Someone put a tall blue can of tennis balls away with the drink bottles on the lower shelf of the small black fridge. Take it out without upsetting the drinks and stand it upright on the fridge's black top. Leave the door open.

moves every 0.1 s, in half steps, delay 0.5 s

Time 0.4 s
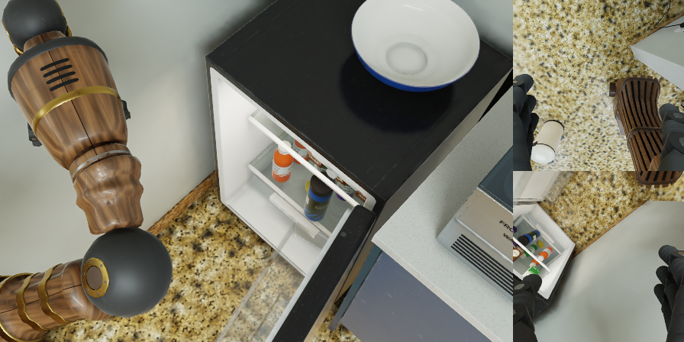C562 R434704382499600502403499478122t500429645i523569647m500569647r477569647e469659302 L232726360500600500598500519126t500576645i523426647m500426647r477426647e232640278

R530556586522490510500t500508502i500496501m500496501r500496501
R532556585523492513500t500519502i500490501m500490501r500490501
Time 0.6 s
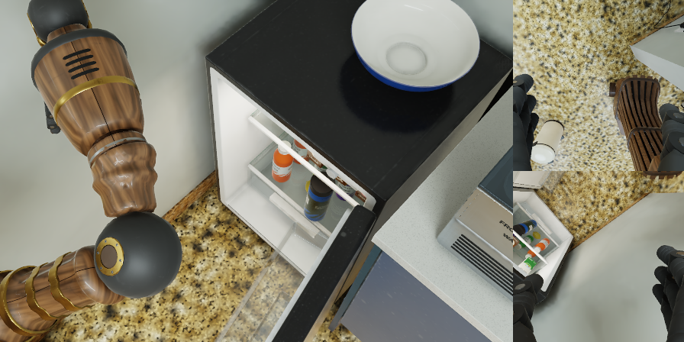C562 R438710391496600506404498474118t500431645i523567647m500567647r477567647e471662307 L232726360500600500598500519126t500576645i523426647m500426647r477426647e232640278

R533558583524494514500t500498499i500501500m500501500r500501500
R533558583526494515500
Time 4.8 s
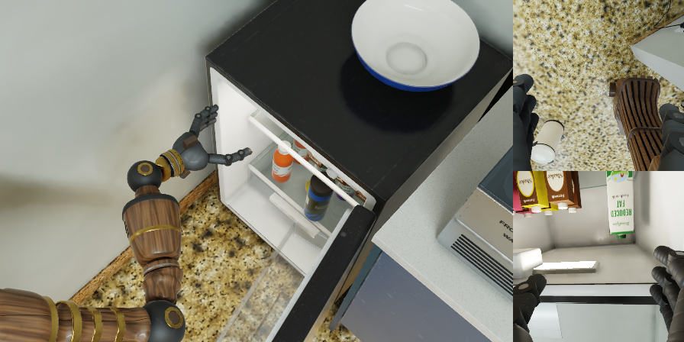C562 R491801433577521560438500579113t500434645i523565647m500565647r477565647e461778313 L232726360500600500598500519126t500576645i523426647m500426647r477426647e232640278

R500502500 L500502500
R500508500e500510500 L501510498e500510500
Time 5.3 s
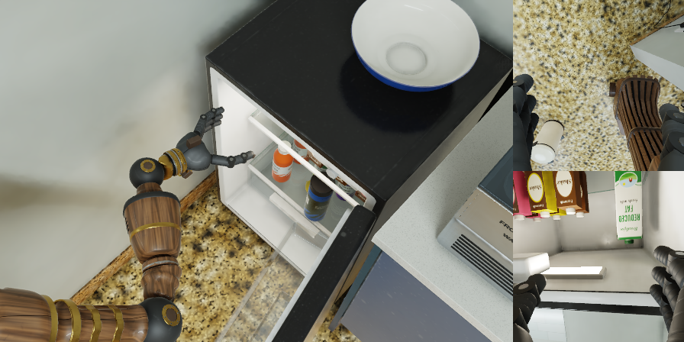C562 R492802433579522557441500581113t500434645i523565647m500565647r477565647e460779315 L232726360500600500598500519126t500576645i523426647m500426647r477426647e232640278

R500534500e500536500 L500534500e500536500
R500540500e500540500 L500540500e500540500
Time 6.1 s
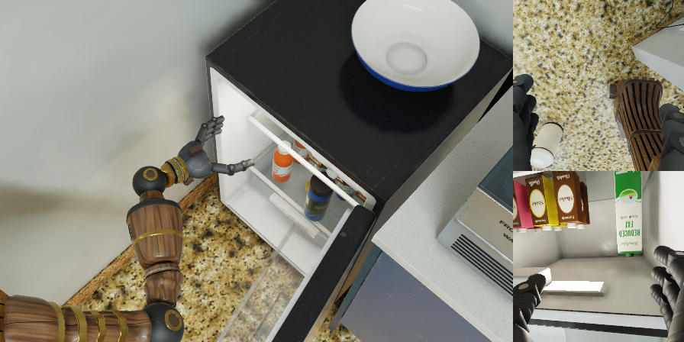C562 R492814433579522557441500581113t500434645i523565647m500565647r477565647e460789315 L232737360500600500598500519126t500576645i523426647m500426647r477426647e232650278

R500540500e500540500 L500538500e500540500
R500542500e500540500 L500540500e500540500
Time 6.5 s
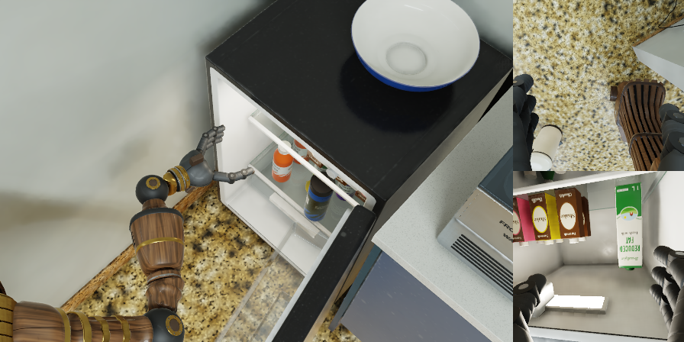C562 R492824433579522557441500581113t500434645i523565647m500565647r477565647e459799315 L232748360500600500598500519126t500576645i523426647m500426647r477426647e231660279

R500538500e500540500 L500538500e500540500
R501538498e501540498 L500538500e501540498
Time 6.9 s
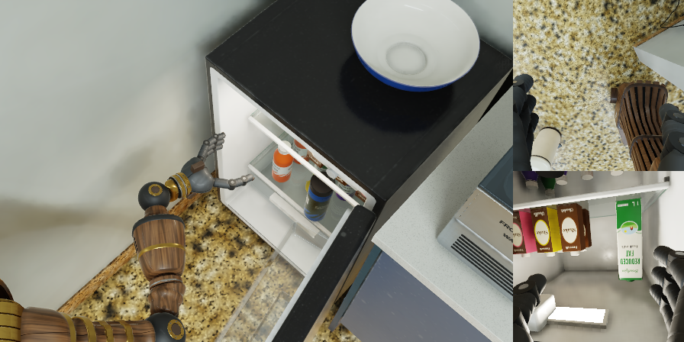C562 R492833433579522557441500581113t500434645i523565647m500565647r477565647e459808315 L232757360500600500598500519126t500576645i523426647m500426647r477426647e232669279

R500544500e498544499 L501542498e498542499
R500540500e500542500 L500540500e498542499
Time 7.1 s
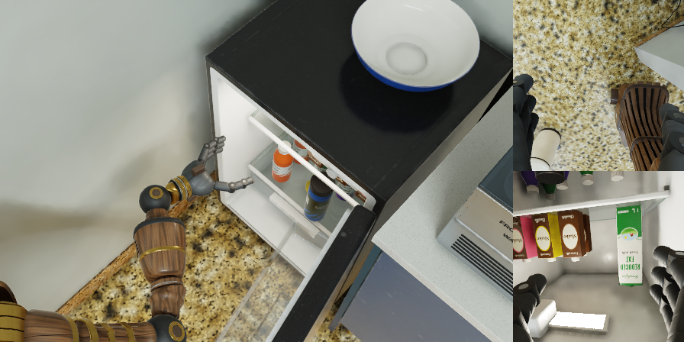C562 R492839433579522557441500581113t500434645i523565647m500565647r477565647e459815315 L232762360500600500598500519126t500576645i523426647m500426647r477426647e232675279

R500538500e500540500 L500540500e500542500
R500538500e500540500 L500538500e500540500
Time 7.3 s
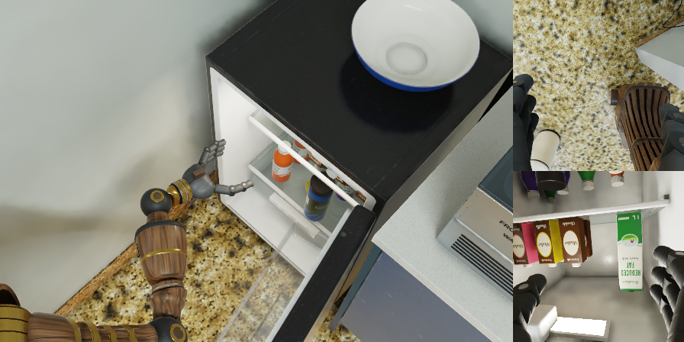C562 R492843433579522557441500581113t500434645i523565647m500565647r477565647e459819315 L232766360500600500598500519126t500576645i523426647m500426647r477426647e232680279

R500538500e500540500 L500538500e500540500
R500542500e498542499 L500542500e500542500
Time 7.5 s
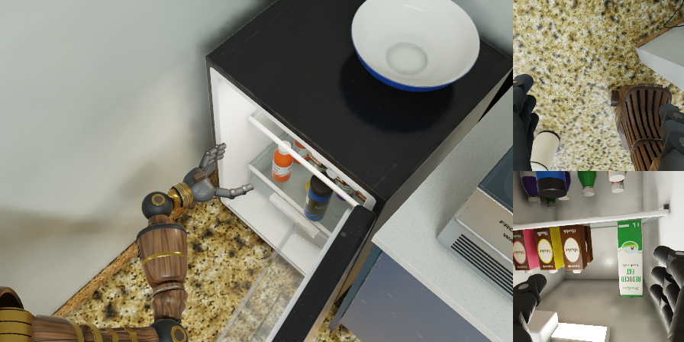C562 R492848433579522557441500581113t500434645i523565647m500565647r477565647e459824315 L232771360500600500598500519126t500576645i523426647m500426647r477426647e232685279

R500540500e500542500 L500542500e500542500
R500542500e500542500 L500542500e498542499
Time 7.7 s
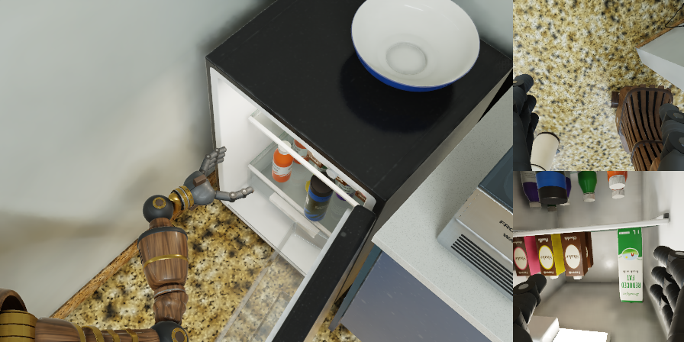C562 R492852433579522557441500581113t500434645i523565647m500565647r477565647e459828315 L232776360500600500598500519126t500576645i523426647m500426647r477426647e232689279

R500540500e501540498 L499538497e499542497
R498542499e500542500 L501540498e498542499
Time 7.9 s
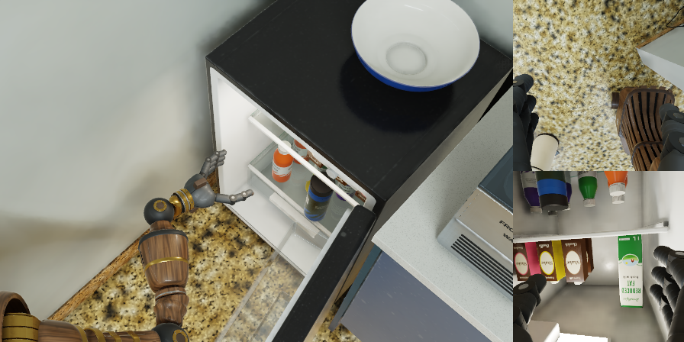C562 R492856433579522557441500581113t500434645i523565647m500565647r477565647e459830315 L232779360500600500598500519126t500576645i523426647m500426647r477426647e232691279

R499538497e501540498 L500540500e500540500
R501540498e500540500 L500540500e500540500
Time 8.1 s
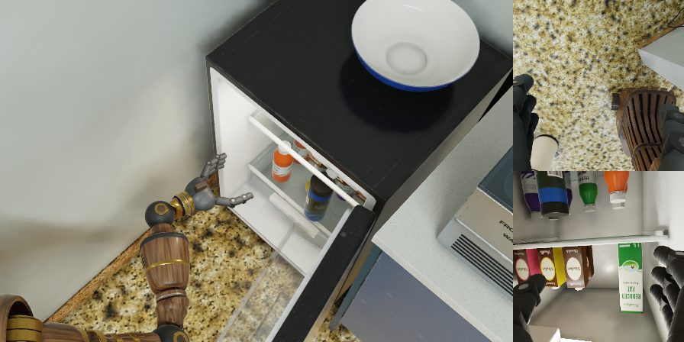C562 R492860433579522557441500581113t500434645i523565647m500565647r477565647e459835315 L232784360500600500598500519126t500576645i523426647m500426647r477426647e232696279

R502538501e502540501 L500538500e500540500
R500540500e500542500 L500542500e500542500
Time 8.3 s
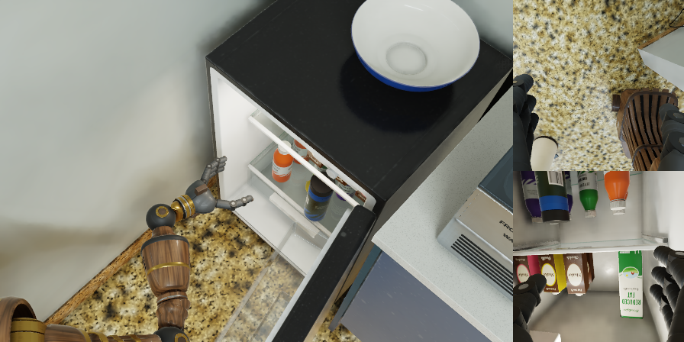C562 R492865433579522557441500581113t500434645i523565647m500565647r477565647e459840315 L232788360500600500598500519126t500576645i523426647m500426647r477426647e232700279

R500540500e500542500 L500540500e500542500
R500540500e500542500 L500538500e500540500
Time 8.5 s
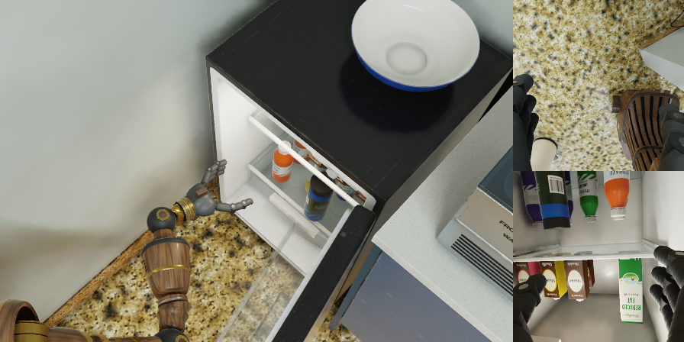C562 R492870433579522557441500581113t500434645i523565647m500565647r477565647e459844315 L232793360500600500598500519126t500576645i523426647m500426647r477426647e231705278

R500540500e500540500 L500538500e500540500
R500540500e500540500 L500540500e500540500
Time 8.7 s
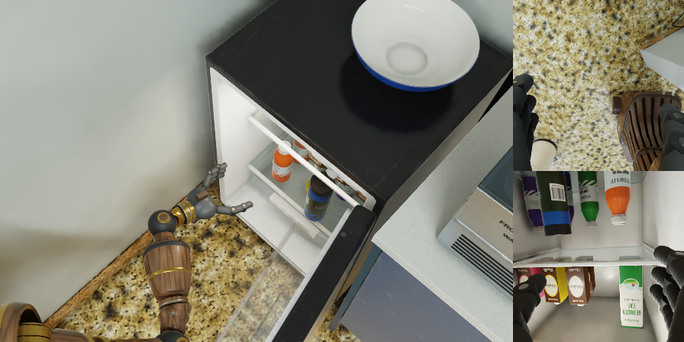C562 R492875433579522557441500581113t500434645i523565647m500565647r477565647e459851315 L232798360500600500598500519126t500576645i523426647m500426647r477426647e231712279

R500538500e500540500 L500540500e500540500
R500538500e500540500 L501540498e500540500
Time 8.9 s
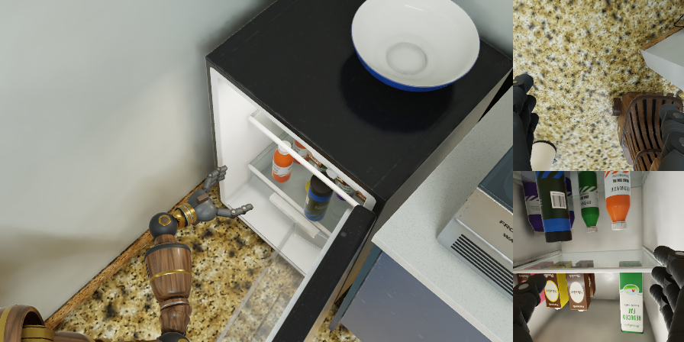C562 R492878433579522557441500581113t500434645i523565647m500565647r477565647e459853315 L232802360500600500598500519126t500576645i523426647m500426647r477426647e231714279

R500538500e500540500 L501538498e500540500
R500540500e500540500 L500540500e500540500
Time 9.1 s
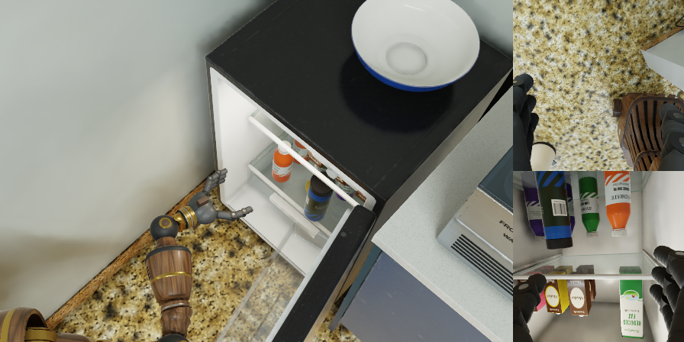C562 R492883433579522557441500581113t500434645i523565647m500565647r477565647e459858315 L232806360500600500598500519126t500576645i523426647m500426647r477426647e232719279

R500538500e501540498 L500538500e500540500
R500534500e504536500 L500534500e503538499
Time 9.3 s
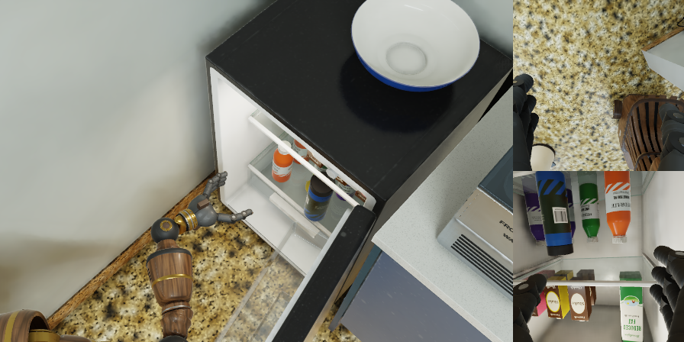C562 R492887433579522557441500581113t500434645i523565647m500565647r477565647e459862315 L232811360500600500598500519126t500576645i523426647m500426647r477426647e232723279

R500526500e507532499 L500526500e506536496
R500520500e504524500 L500518500e504526497
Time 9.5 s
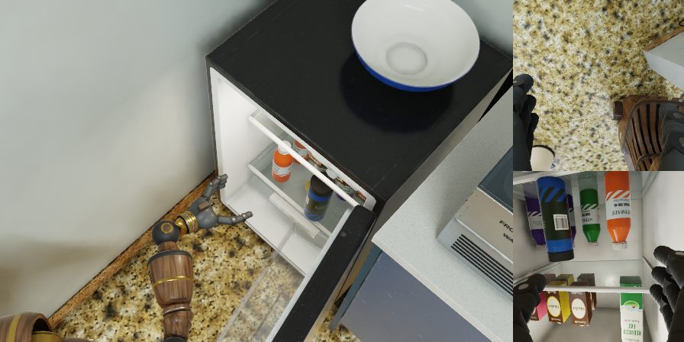C562 R492893433579522557441500581113t500434645i523565647m500565647r477565647e459869315 L232816360500600500598500519126t500576645i523426647m500426647r477426647e232730279

R500512500e501514498 L500512500e501516498
R500506500 L500508500e498508499
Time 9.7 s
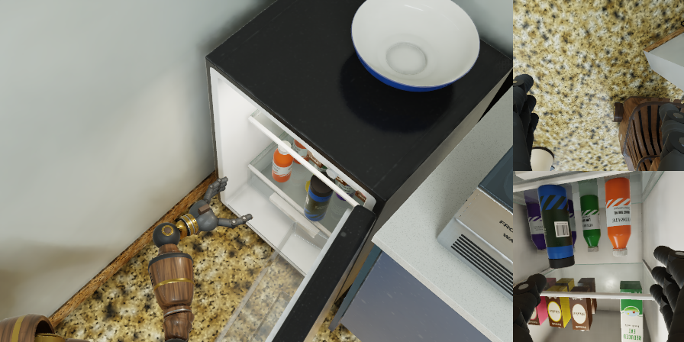C562 R492897433579522557441500581113t500434645i523565647m500565647r477565647e459873315 L232820360500600500598500519126t500576645i523426647m500426647r477426647e232734279

hold
hold
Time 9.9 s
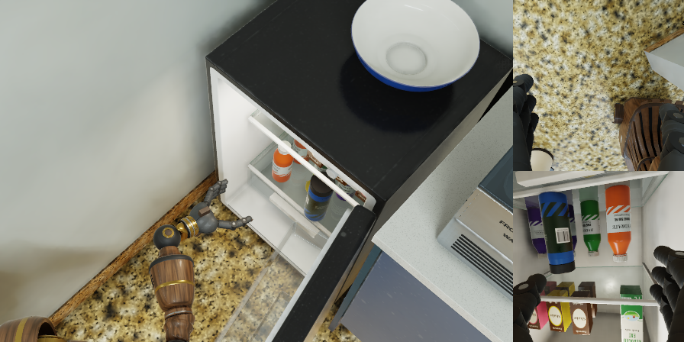C562 R492900433579522557441500581113t500434645i523565647m500565647r477565647e460877315 L232824360500600500598500519126t500576645i523426647m500426647r477426647e232738278

hold
R528500493
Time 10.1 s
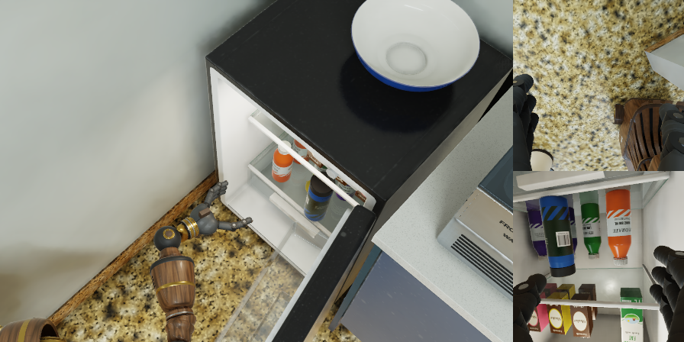C562 R492902433579522557441500581113t500434645i523565647m500565647r477565647e460878315 L232825360500600500598500519126t500576645i523426647m500426647r477426647e232739278

R560500487
R586500484
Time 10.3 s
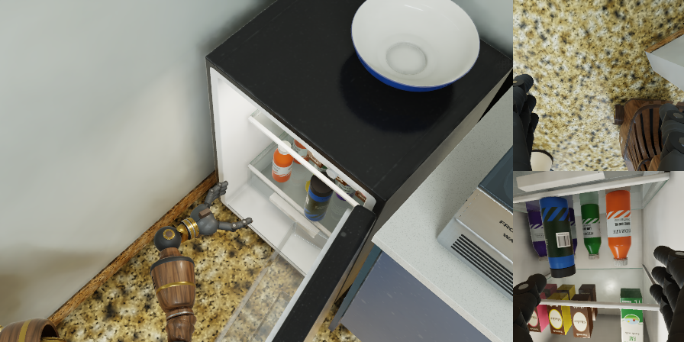C562 R492902433579522557441500581113t500434645i523565647m500565647r477565647e460879315 L232825360500600500598500519126t500576645i523426647m500426647r477426647e232740278

R601500484
R606498487
R606498492
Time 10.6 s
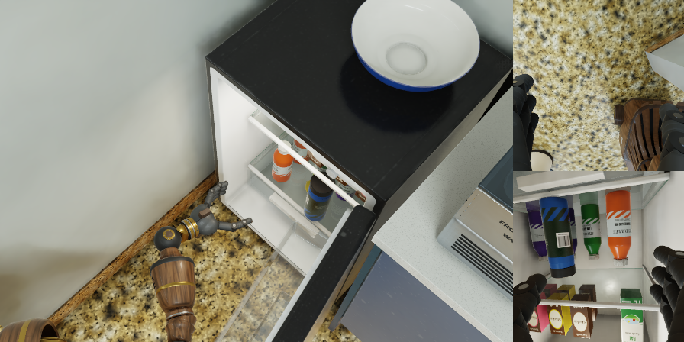C562 R493902433579522557441500581113t500434645i523565647m500565647r477565647e462877315 L232825360500600500598500519126t500576645i523426647m500426647r477426647e232740278

R599498501500498500500
R590498508
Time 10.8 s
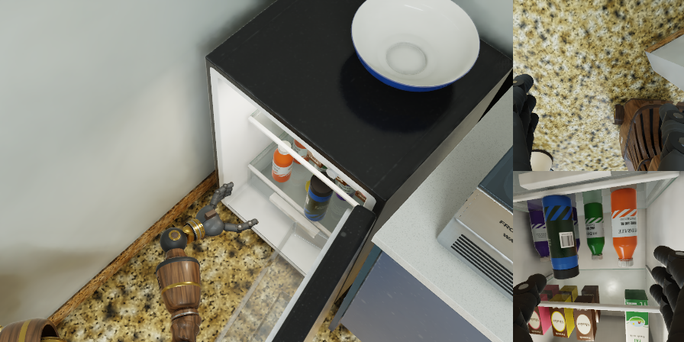C562 R499902431579522557441500581113t500434645i523565647m500565647r477565647e464875314 L232825360500600500598500519126t500576645i523426647m500426647r477426647e232740278

R571498514
R549500517
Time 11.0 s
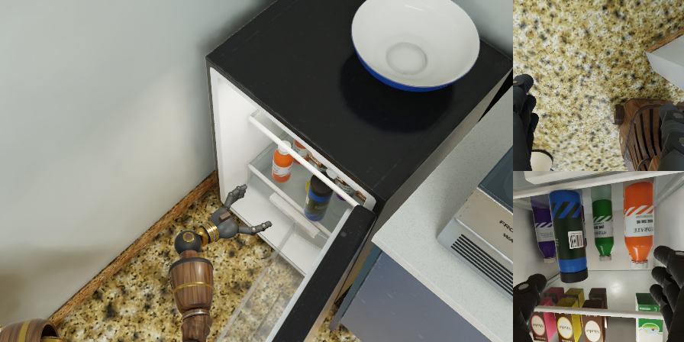C562 R510902430579522557441500581113t500434645i523565647m500565647r477565647e470868313 L232825360500600500598500519126t500576645i523426647m500426647r477426647e232740278

R525500512
hold
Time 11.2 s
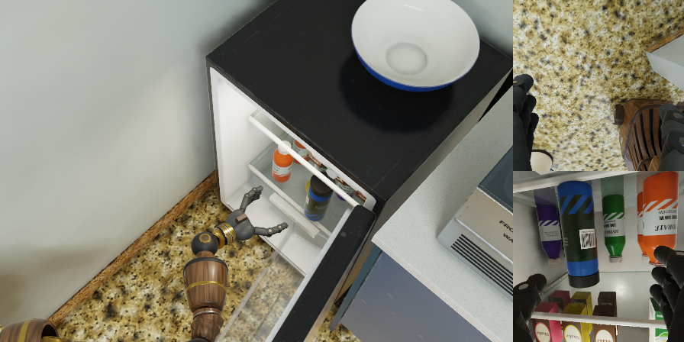C562 R521902429579522557441500581113t500434645i523565647m500565647r477565647e474862314 L232825360500600500598500519126t500576645i523426647m500426647r477426647e232740278

hold
hold
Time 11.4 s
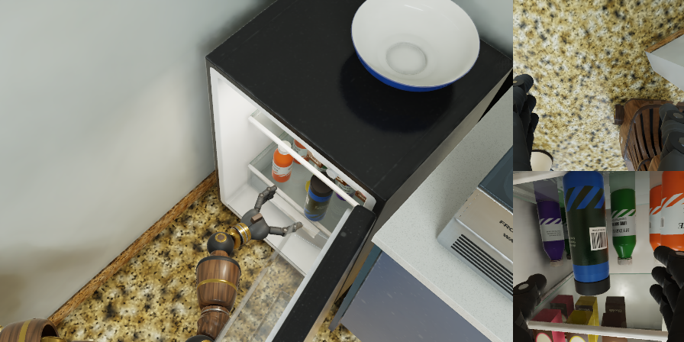C562 R532902430578522558440500580113t500434645i523565647m500565647r477565647e475860316 L232825360500600500598500519126t500576645i523426647m500426647r477426647e232740278

R522500515t500505500i500496500m500496500r500496500
R542500532t500506500i500489500m500489500r500489500
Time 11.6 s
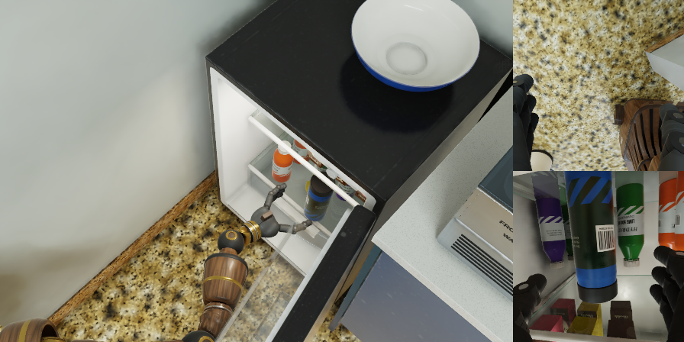C562 R537902432578522558440500580113t500434645i523565647m500565647r477565647e474861319 L232825360500600500598500519126t500576645i523426647m500426647r477426647e232740278

R551500538i500490500m500490500r500490500
R549500537i500496500m500496500r500496500
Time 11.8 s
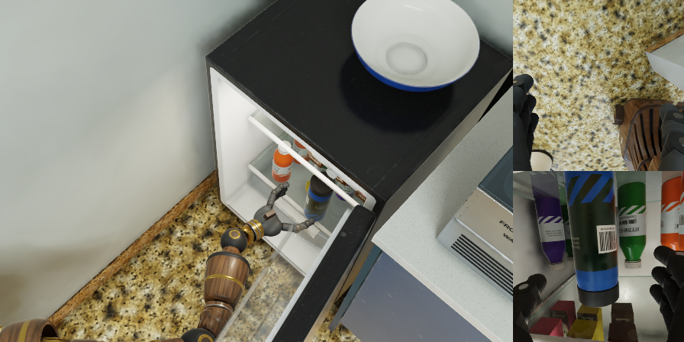C562 R538902432578522558440500580113t500434645i523565647m500565647r477565647e473862319 L232825360500600500598500519126t500576645i523426647m500426647r477426647e232740278

R542498532i500498500m500498500r500498500
R534500526t500501500
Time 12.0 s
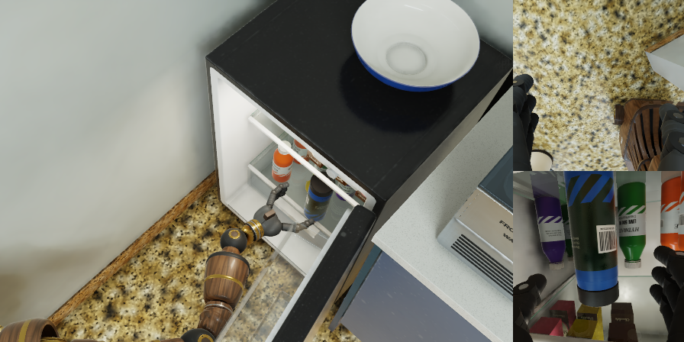C562 R539902433578522558440500580113t500434645i523564647m500564647r477564647e473862319 L232825360500600500598500519126t500576645i523426647m500426647r477426647e232740278

R524500518t500503500
R514500511t500505500i500499500m500499500r500499500
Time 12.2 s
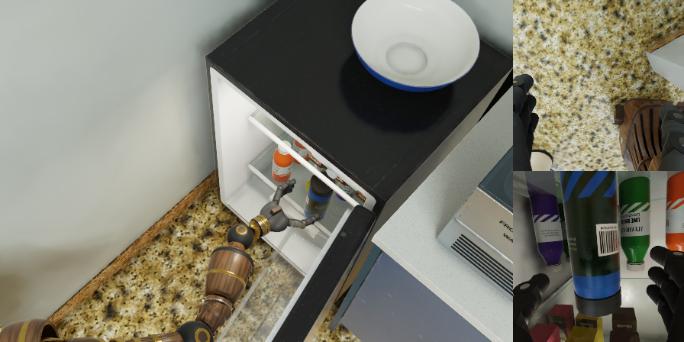C562 R546902438578522558440500580100t500439645i523556647m500556647r477556647e469864328 L232825360500600500598500519126t500576645i523426647m500426647r477426647e232740278

R506500505t500508500i500496500m500496500r500496500
Rt500503500i500499500m500499500r500499500
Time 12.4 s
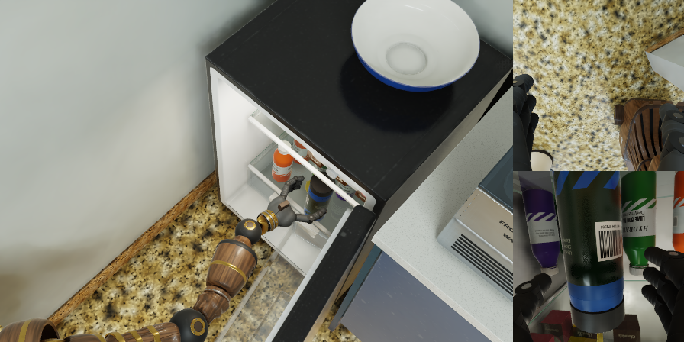C562 R551901441578522558440500580098t500439645i523556647m500556647r477556647e465864336 L232825360500600500598500519126t500576645i523426647m500426647r477426647e232740278

Rt500507500i500496500m500496500r500496500
Rt500499500i500501500m500501500r500501500
